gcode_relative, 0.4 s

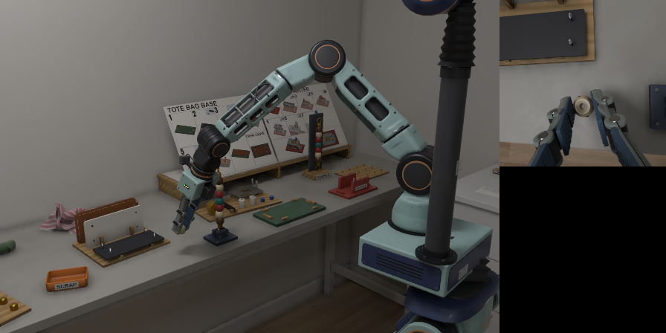R 563 338 91, 42 8 -90, 17 -99 -1, 24. Base. Camera -505 1171 677, 66 -69 -30, -72 -69 -1

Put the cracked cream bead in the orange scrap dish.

G91 G1 X-31.4 Y70.1 Z30.0 A0.0 B-0.6 C-5.7 S19.8
